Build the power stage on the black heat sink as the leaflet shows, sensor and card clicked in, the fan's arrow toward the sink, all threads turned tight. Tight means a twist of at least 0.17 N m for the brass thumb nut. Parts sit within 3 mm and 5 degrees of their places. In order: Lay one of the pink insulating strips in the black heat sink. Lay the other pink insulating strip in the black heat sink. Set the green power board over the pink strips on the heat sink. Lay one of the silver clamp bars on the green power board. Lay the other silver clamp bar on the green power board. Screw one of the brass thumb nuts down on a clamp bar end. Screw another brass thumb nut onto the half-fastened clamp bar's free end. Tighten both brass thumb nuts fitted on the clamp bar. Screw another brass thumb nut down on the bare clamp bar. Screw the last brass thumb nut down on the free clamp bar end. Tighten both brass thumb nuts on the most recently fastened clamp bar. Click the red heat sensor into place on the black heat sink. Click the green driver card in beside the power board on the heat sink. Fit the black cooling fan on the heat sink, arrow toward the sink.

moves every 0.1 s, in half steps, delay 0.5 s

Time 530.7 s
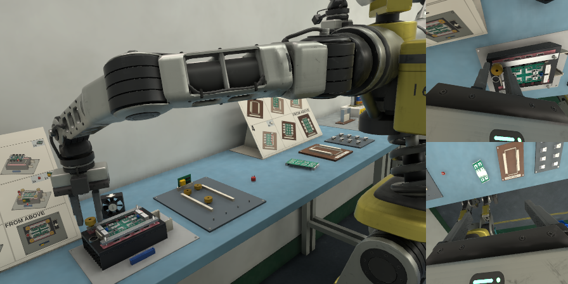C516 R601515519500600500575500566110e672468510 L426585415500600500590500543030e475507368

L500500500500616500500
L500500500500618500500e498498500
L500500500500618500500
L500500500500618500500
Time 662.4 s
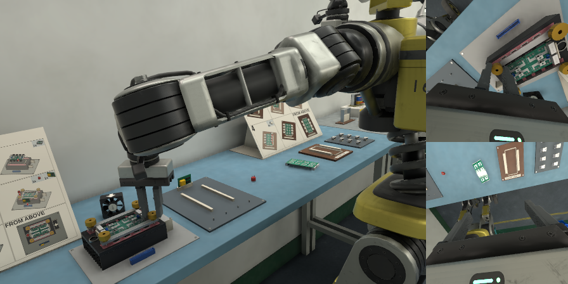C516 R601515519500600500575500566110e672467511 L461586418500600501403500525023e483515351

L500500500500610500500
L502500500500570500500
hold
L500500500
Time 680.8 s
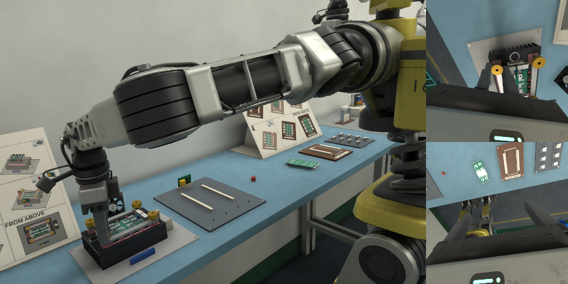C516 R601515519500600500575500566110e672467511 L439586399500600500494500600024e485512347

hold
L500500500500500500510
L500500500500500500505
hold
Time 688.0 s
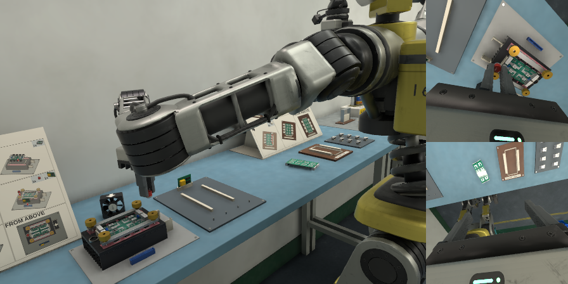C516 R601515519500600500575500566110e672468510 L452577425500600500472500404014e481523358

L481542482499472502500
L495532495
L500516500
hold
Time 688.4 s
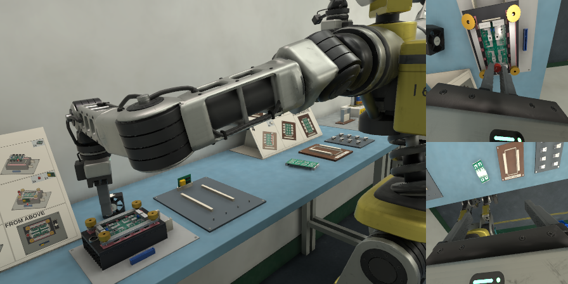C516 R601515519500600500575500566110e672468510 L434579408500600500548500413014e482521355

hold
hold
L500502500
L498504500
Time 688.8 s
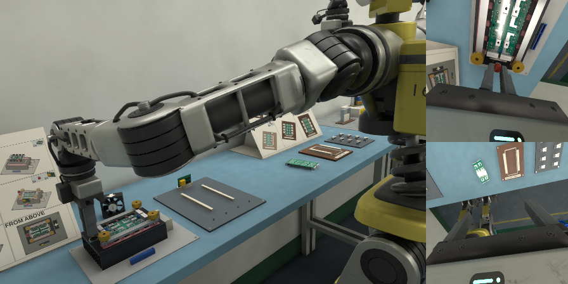C516 R601515519500600500575500566110e672468510 L430586405499600499565500424014e482523356

L500508500
L500510500
L500510500
L500506500
L500504500
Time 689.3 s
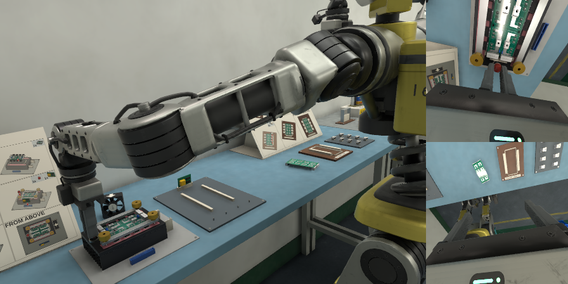C516 R601515519500600500575500566110e672468510 L430587405499600500565500424014e482524356

hold
hold
L500506500
L500512500
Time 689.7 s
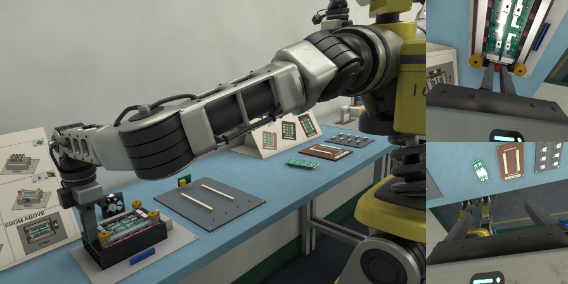C516 R601515519500600500575500566110e672468510 L430589405499600500565500424014e482524356

L500516500500500498500
L500518500
L500520500
L500522500500500500500
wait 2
L500512498
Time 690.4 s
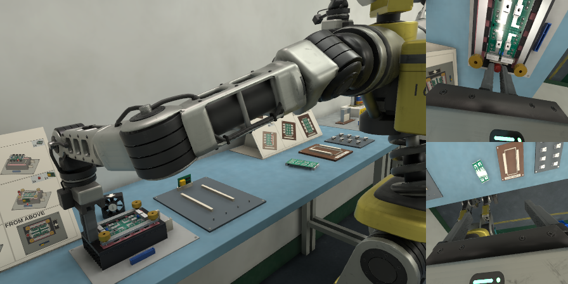C516 R601515519500600500575500566110e672468510 L430589405500600500565500424014e482525356

L500502498
L500498500
L500494500
hold
hold
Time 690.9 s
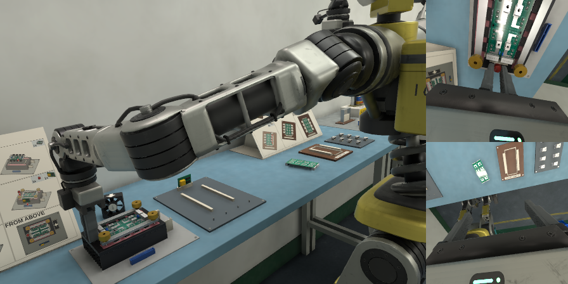C516 R601515519500600500575500566110e672468510 L430589405500600500565500424014e482525356

L500494500500500500510
L500494500500500500506
hold
L500500500
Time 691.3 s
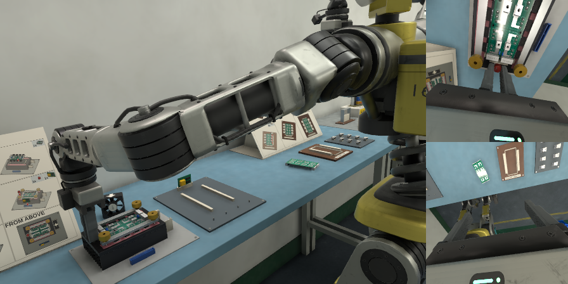C516 R601515519500600500575500566110e672468510 L430589405500600500565500424014e482525356

L500498500
L502478501
L506456509500506500500
L520456539500540500500
L536468572500578500500
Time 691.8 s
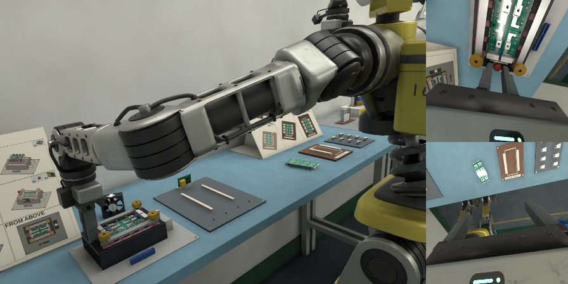C516 R601515519500600500575500566110e672468510 L430588405500600500565500424020e482524356

L546482590500598500500
L549492593500604500500
L549498593500604500500
L550500595500604500500
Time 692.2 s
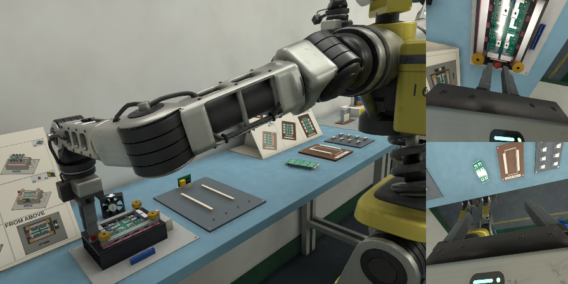C516 R601515519500600500575500566110e672468510 L430583406500600500564500423020e482523356

L550502595500606500500
L550500595500606500500e490512568
L549500593500606500500e491506572
L547500594500604500500
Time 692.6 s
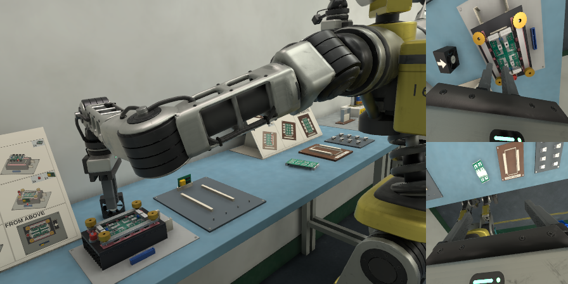C516 R601515519500600500575500566110e672468510 L441579426499600500491500400020e479528366

L550500595500604500500
L550500595500606500500
L549502593500604500500
L546506590502600500500
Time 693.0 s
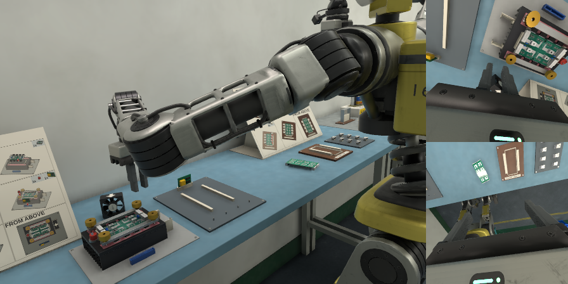C516 R601515519500600500575500566110e672468510 L452579447500600500421500438020e477531382

L541510579502590500500
L534516564500576500500
L523522544500552500500
L514526525502530500500
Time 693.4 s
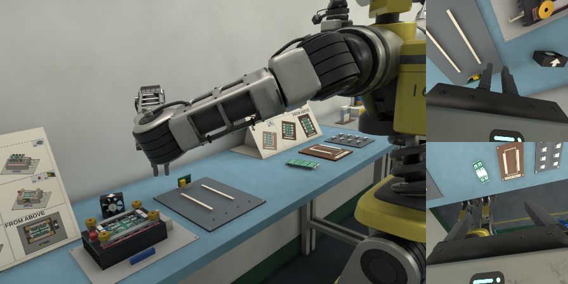C516 R601515519500600500575500566110e672468510 L463579468500600500401500514020e478532400

L505516511502514500500
L500506502
hold
hold
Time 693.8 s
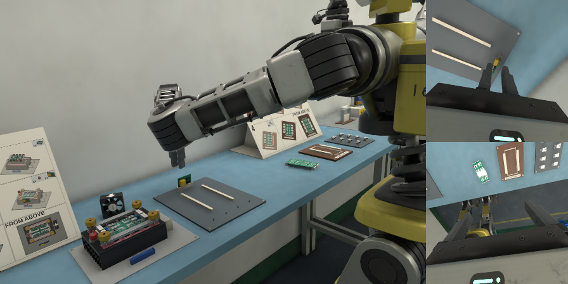C516 R601515519500600500575500566110e672468510 L471582484501600500428501570020e482532414

L502518500
L502534500
L502534500
L500522500500500502500
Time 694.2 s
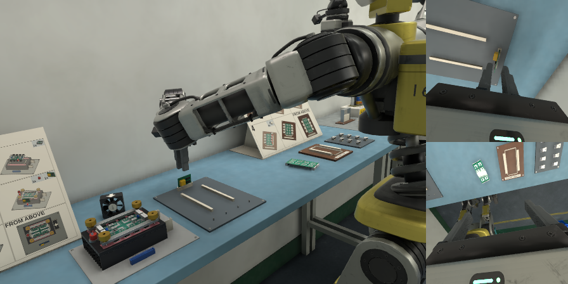C516 R601515519500600500575500566110e672468510 L472584486501600500435500576020e482533415

L500514500
L500510500
L500506500
hold
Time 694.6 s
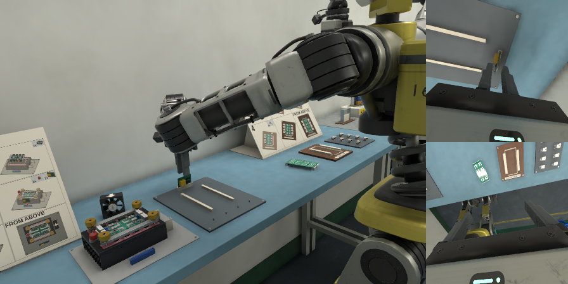C516 R601515519500600500575500566110e672468510 L473589486501600500435501576020e483534415

hold
L500500500500500500480
hold
hold
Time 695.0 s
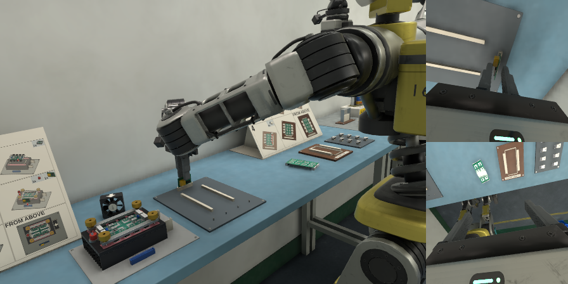C516 R601515519500600500575500566110e672468510 L473592486500600500435500576020e484536414

hold
L502496500
L501474498
L501448496e486474495
L497422480
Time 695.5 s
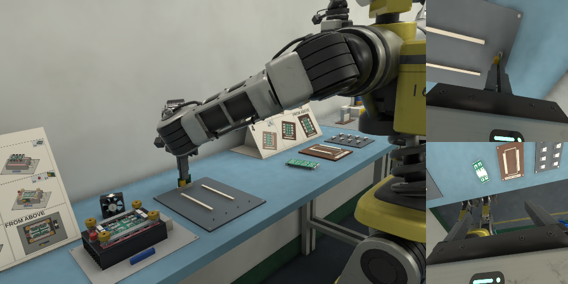C516 R601515519500600500575500566110e672468510 L473592486500600501435500576001e484536414

L493410461
L485426428
L480452398
L478476382
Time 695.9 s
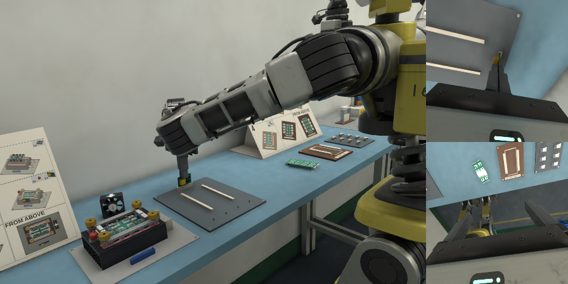C516 R601515519500600500575500566110e672468510 L473588486500600500435500576001e482533414

L478492376
L478500376
L476502376
L476502376
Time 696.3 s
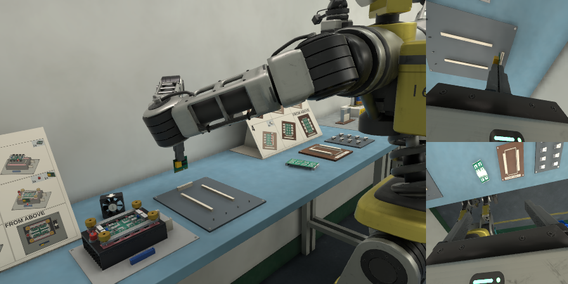C516 R601515519500600500575500566110e672468510 L471573477500600501435499576001e478528405

L476500376
L478502376
L479506378
L479520386
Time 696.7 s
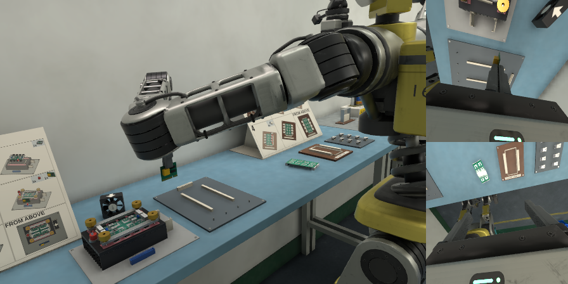C516 R601515519500600500575500566110e672468510 L466570447500600501435499576001e476524373

L481538402
L489554435
L494564466
L497558486
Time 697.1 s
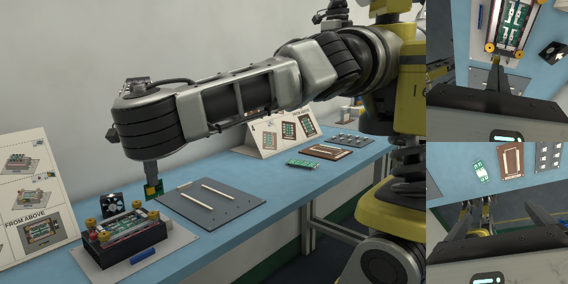C516 R601515519500600500575500566110e672468510 L461570420500600501435499576001e484513348

L499544496
L500524500
hold
hold
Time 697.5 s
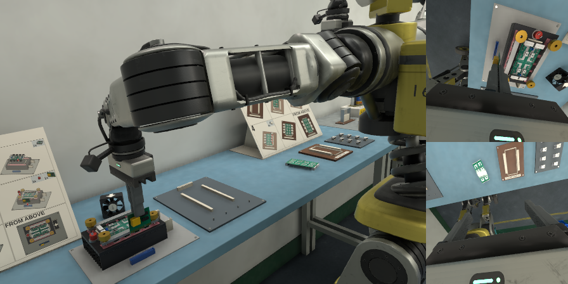C516 R601515519500600500575500566110e672468510 L457580402500600501435500576001e490505341

hold
hold
hold
L500498500
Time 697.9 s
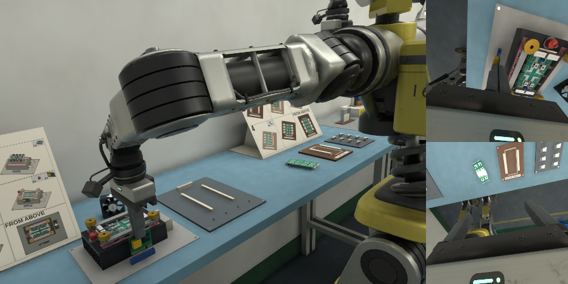C516 R601515519500600500575500566110e672468510 L457588401500600500435500576001e489507342

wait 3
L498504500
L498508500
L500510500
L500510500
L500512500
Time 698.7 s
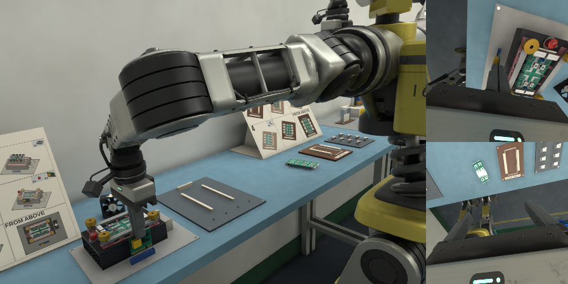C516 R601515519500600500575500566110e672468510 L457588401500600500435500576001e489507341

L500512500
hold
hold
hold
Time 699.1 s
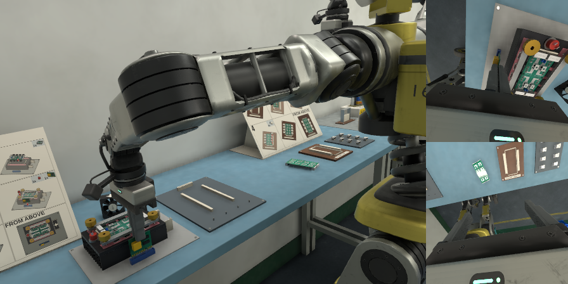C516 R601515519500600500575500566110e672468510 L457589401500600500435500576001e489508342

L500504500
L500508500
L500508500
L500508500
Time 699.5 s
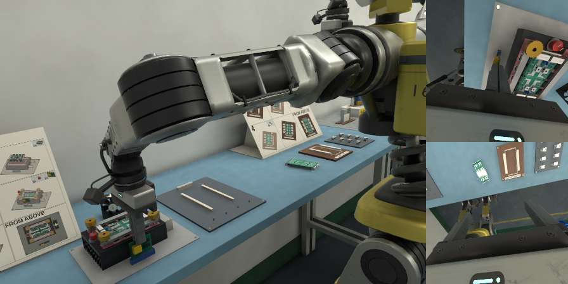C516 R601515519500600500575500566110e672468510 L457591401500600500435500576001e489508342

L500510500
L500512500
hold
hold
L500506500
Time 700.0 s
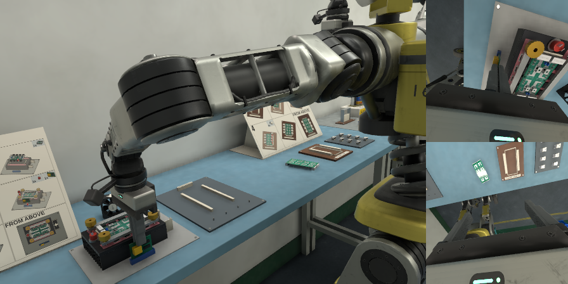C516 R601515519500600500575500566110e672468510 L457592401500600500435500576001e488509342

L500500500
L500496500
L498494500
L498492500
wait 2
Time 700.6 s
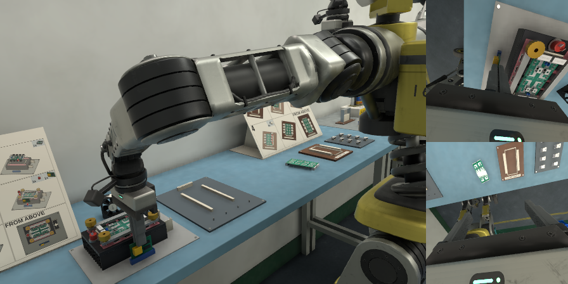C516 R601515519500600500575500566110e672468510 L457592401500600500435500576001e488509342

L500492500500500500517
hold
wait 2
L500494500
L500480500
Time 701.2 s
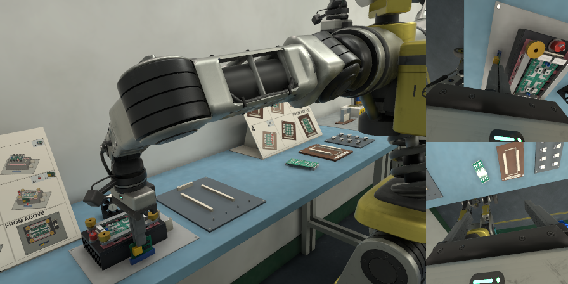C516 R601515519500600500575500566110e672468510 L457592401500600500435500576001e488509342

L500470502
L500466500
L500474500
L500488500
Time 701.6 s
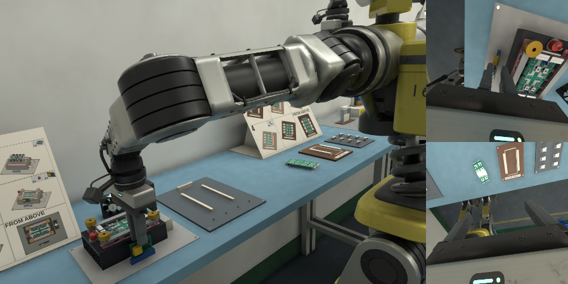C516 R601515519500600500575500566110e672468510 L457590401500600500435500576018e489508342

hold
hold
hold
hold
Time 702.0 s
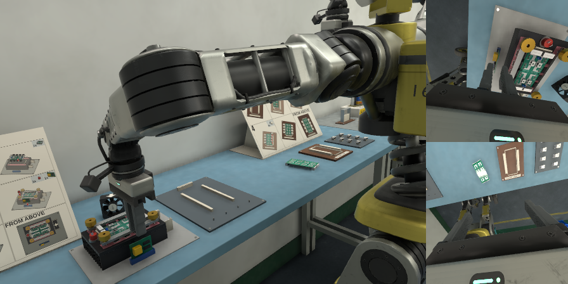C516 R601515519500600500575500566110e672468510 L457584401500600500435500576018e490506341

hold
L502502500
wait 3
L494482508500496500540
L487464522500490500540
L471468550500472500540
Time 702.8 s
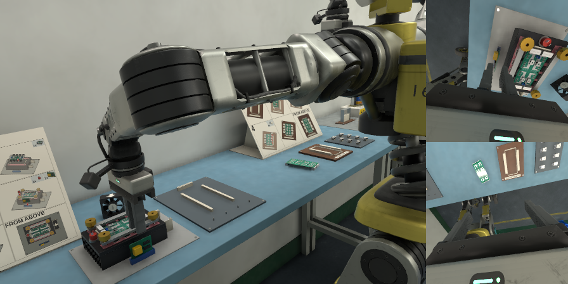C516 R601515519500600500575500566110e672468510 L457584401500600500435500576018e490506341

L454478575500452500531e459554561
L444490592500442500500e455562585
L439496599500438500500e456558601
L442500600500436500500e463548610
L440500601499436502500e470534616
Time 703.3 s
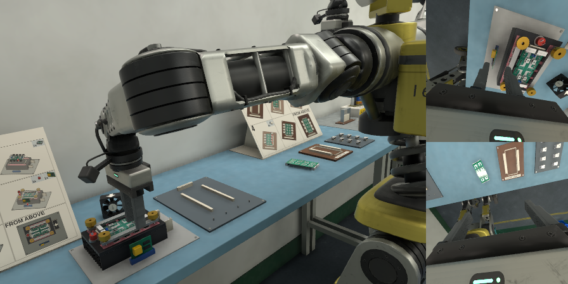C516 R601515519500600500575500566110e672468510 L455579404500600500430500572057e487510344

L443502596499440502500
L447504589500444502500
L454510575500452502500
L463514560500462502500
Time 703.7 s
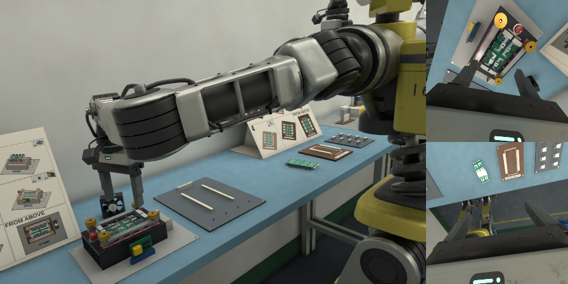C516 R601515519500600500575500566110e672468510 L442577425501600501406501534078e478522366

L474520539500474502500
L483524523500484502500
L492518508
hold
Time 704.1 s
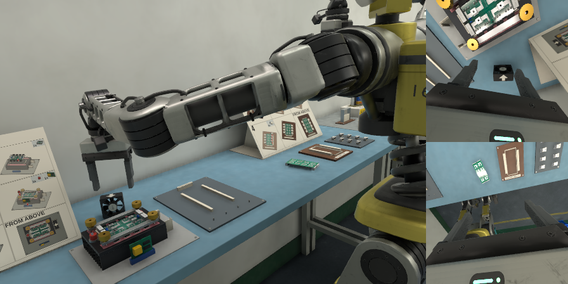C516 R601515519500600500575500566110e672468510 L432577443501600500400501495078e475525385

hold
hold
L498518500
L498536500500502500500
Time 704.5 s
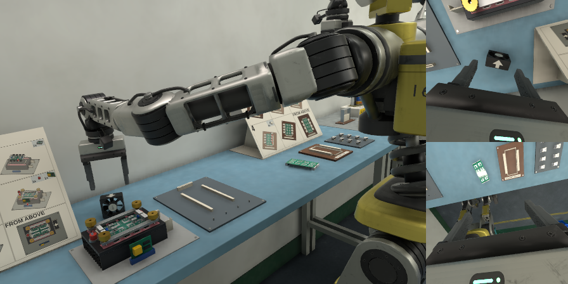C516 R601515519500600500575500566110e672468510 L426581453501600500404501473078e476525401

L500542500
L500536500
L500526500
L500518500
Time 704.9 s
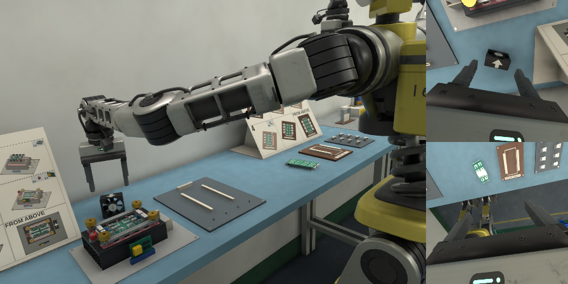C516 R601515519500600500575500566110e672468510 L426581453500600500404500473078e476525401

L500510500
hold
hold
hold
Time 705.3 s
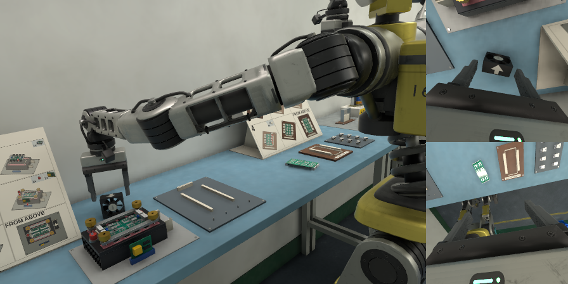C516 R601515519500600500575500566110e672468510 L426590453500600500404500474078e478529403

hold
L498500500500500500470
hold
L500500500
hold
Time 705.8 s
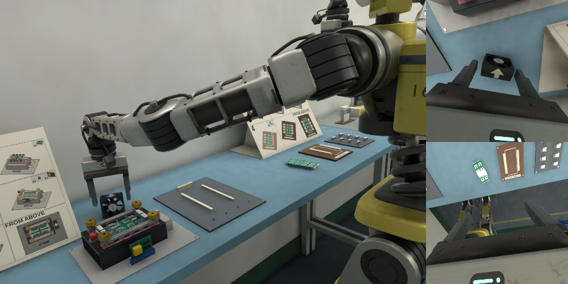C516 R601515519500600500575500566110e672468510 L426592453500600500404500474078e478529404

L500496498
L502476500
L504452499500504500500
L513428493500518500500
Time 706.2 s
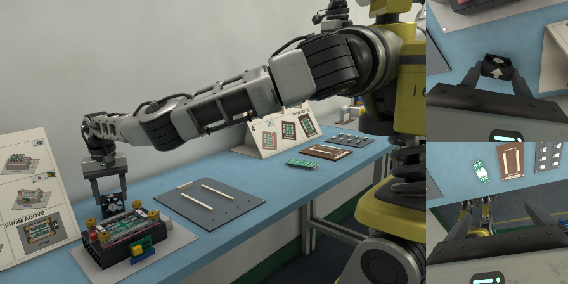C516 R601515519500600500575500566110e672468510 L425592453500600500403500474059e478529404

L525414486500536500500
L549422472500556500500e487474427
L570438458500570498500
L588462448500576498500
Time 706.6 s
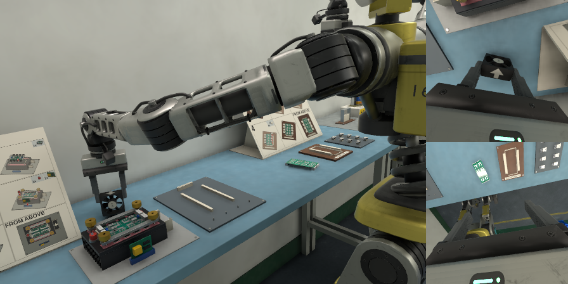C516 R601515519500600500575500566110e672468510 L426588453500600500403500474059e477529403

L598486446500578498500
L598502446500576498500
L589512450499570496500
L567526463499552496500
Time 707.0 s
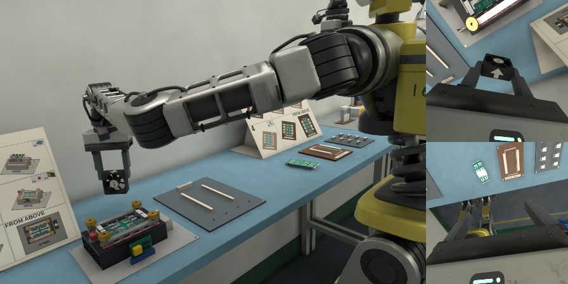C516 R601515519500600500575500566110e672467510 L436570447499600500401499514059e474523386

L542542478500534498500
L520546489500518498500
L507538494
L502522500
